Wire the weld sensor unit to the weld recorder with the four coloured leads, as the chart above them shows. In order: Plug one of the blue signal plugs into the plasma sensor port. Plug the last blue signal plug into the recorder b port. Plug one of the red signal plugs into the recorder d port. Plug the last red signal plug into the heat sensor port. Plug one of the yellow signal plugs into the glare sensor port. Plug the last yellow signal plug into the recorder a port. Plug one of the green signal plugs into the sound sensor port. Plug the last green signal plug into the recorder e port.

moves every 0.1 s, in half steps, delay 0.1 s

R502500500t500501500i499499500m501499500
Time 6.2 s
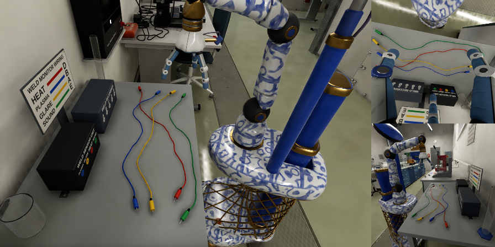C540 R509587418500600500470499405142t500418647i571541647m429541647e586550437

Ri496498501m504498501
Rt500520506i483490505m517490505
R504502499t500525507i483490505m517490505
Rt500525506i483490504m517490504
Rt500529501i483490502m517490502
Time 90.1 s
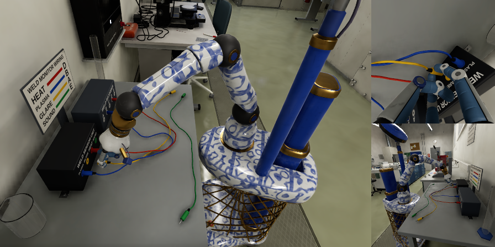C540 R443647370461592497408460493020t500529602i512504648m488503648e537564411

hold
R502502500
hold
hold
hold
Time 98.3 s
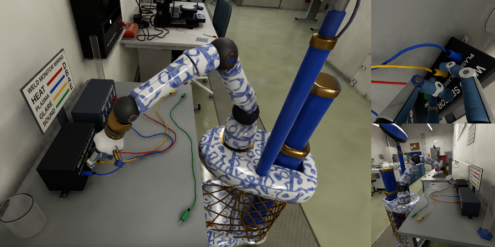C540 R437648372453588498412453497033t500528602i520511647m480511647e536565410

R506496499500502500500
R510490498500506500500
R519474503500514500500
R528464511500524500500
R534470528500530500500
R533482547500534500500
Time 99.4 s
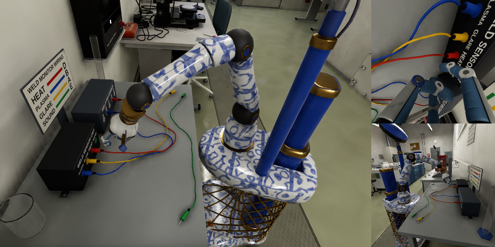C540 R449641391458589518419454536033t500528602i520512647m480511647e547558414

R530502574500538500500
R532502573500538500500
R532502571502538498500
R530502572502536498500
R528502572500536498500
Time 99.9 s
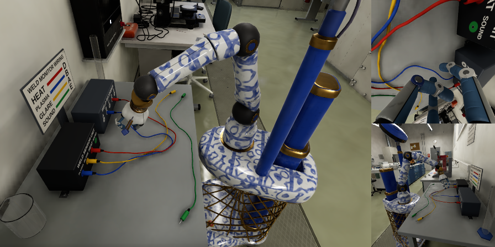C540 R457641412467589531436455563033t500528602i520512647m480511647e552556418

R530502574500538498500
R530502574500538500500
R530502574500536500500
R530500574500538498500
R530502574500538498500
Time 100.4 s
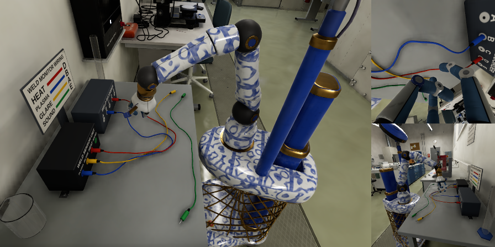C540 R465642433480590539462457581033t500528602i520512647m480511647e554554423

R528502574500536500500
R528502576500536500500
R528502574500538500500
R528504572500538500500e468510494
R528508572500536500500
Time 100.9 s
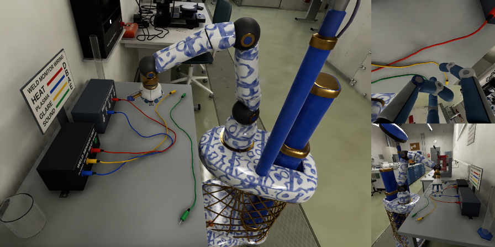C540 R474643456498591542496458591033t500528602i520512647m480511647e553554426

R527510568500536500500
R527510570500538500500
R525510571500536500500
R527510570500536500500
R527510570500538500500
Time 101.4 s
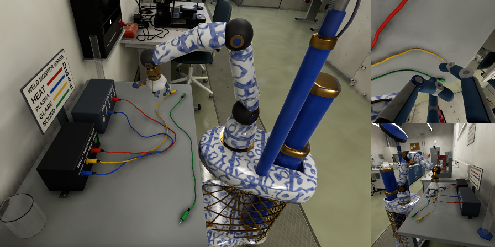C540 R480645474511591540525459588033t500528602i520512647m480511647e548556428

R528510572500538500500
R528510572500536500500
R527510570500536502500
R527510566500534502500
R523508559500530500500
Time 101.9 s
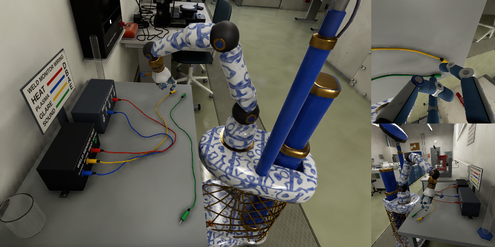C540 R488648496525592531557460572033t500528602i520512647m480511647e537560433

R515506538500520500500
R509502517
R507500505502502502500
R504500501
R502500500500500500500
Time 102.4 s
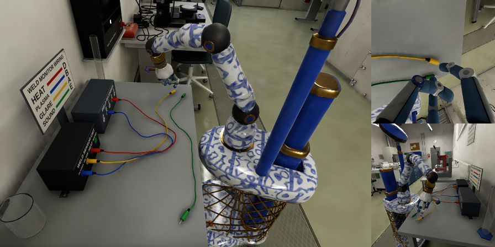C540 R490649503528592528566460564033t500528602i520512647m480511647e534562435

hold
hold
R504516501
R505532503
R505544503
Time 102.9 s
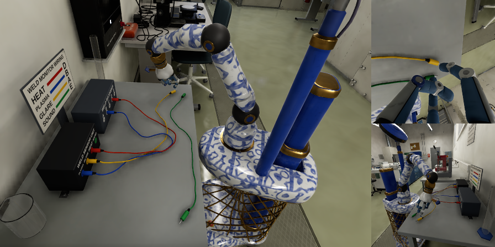C540 R490650503528592528566460564033t500528602i520512647m480511647e533562436

R504546501
R504534499
R504518497
hold
hold
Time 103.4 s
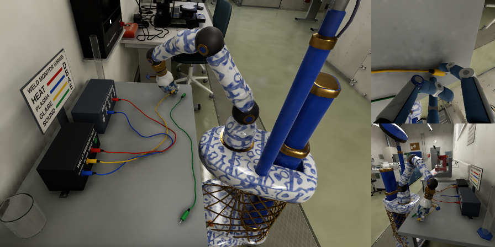C540 R491660504529592528566460564033t500528602i520512647m480511647e529565436

R502500500
hold
Ri492495500m507496501
Rm508496500
Ri491495499m509495499
Ri490494498m510494498
Ri490494497m510494497
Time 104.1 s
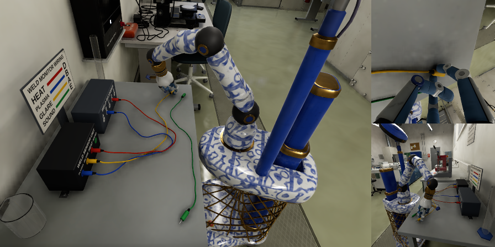C540 R491660504528592528566460564023t500528602i513508647m487508647e529565436

Ri490494497m511494497
Ri489494495m512494495
Rm512495495
Ri488495495
hold
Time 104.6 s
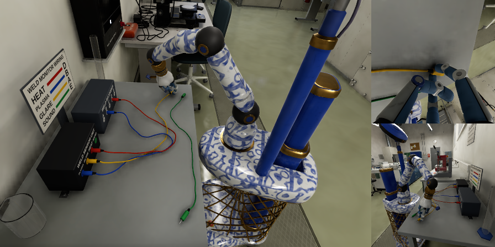C540 R491660504529592528566460564021t500528602i513505648m488505648e529565436

hold
Rt500500499
hold
R502502498
R502492498500494500500
R504482497500486500500
R506474497500482500500
R506474497500482500500
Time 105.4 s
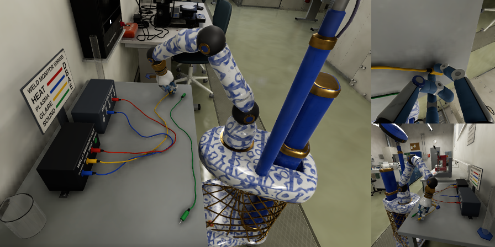C540 R491657504527592530561460568019t500528601i512503648m488503648e532563435

R502484498500490500500
hold
hold
hold
R503498495500498500500
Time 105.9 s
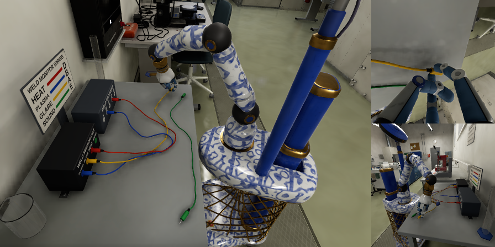C540 R491654504525592532556460572019t500528601i512503648m488503648e534562435

R500494488500492500500
R493484471500482500500
R487474454500474500500
R483468444500468500500
R483466442500466500500
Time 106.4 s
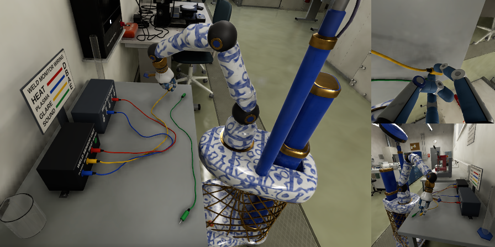C540 R489651498521592535547460579019t500528601i512503648m488503648e540559433

R483466442500464500500
R483466442500462500500
R483470442500464500500
R481476442500464500500
R481488441500464500500
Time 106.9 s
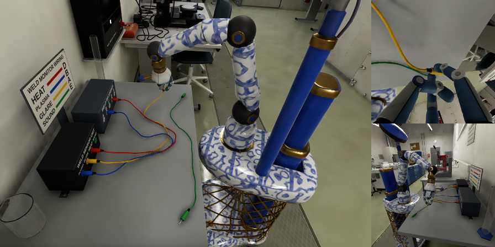C540 R482641481506591540514459590019t500528601i512503648m488503648e554553432

R481496441500464500500
R479500441498464500500
R479502441498464498500
R481500442500464500500
R479500443500464500500
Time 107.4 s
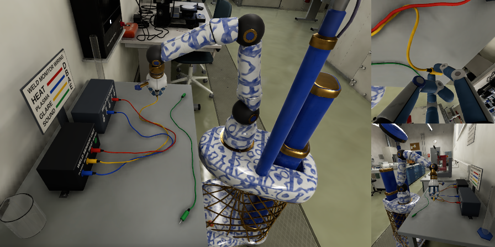C540 R475640464492591540481459589019t500528601i512503648m488503648e559552431

R480500445498464500500
R478502447498464500500
R478502447500462500500
R476500449500462500500
R477500451500464500500
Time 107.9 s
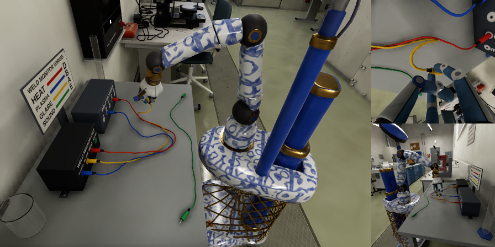C540 R469640451480591535454459579019t500528601i512503648m488503648e559552430

R476502449498464500500
R474502450498464500500
R475500454500464502500
R473500454498464502500
R473500454498464500500
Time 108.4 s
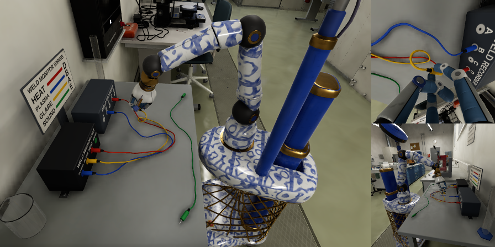C540 R460640436468591525428459556019t500528601i512503648m488503648e557553428

R472502456500464500500
R472504456500462500500
R471508465498462500500
R469514477498464500500
R467520488498464502500
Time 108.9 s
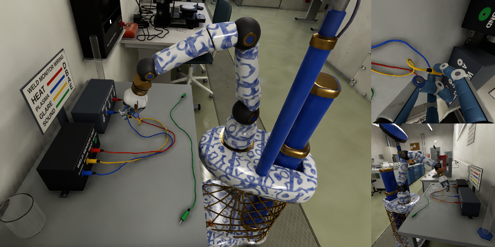C540 R451641425462592514414460530019t500528601i512503648m488503648e553554426

R469526496500464502500
R469526498500466500500
R471524499498470500500
R484516499498480502500
R494506499500488502500
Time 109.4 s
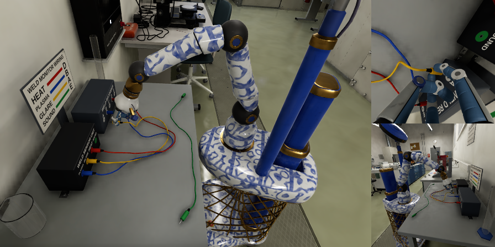C540 R441647423459591500409459500019t500528601i512503648m488503648e544557428

hold
hold
hold
hold
hold
R499500504
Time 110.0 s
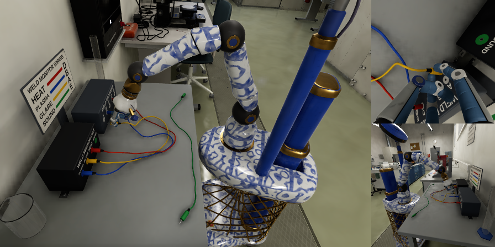C540 R440648423459591499409459496019t500528601i512503648m488503648e543557429

R494498513498500502500
R492498520499500504500
R490496520499500506500
R488498512
R487500505500500502500
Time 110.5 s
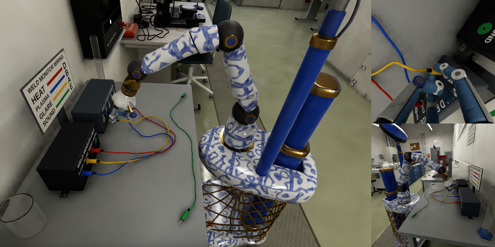C540 R437647427456590498410456497019t500528601i512503648m488503648e542558430

R482500501
R480500500
R481500497
R484500499
R488502500
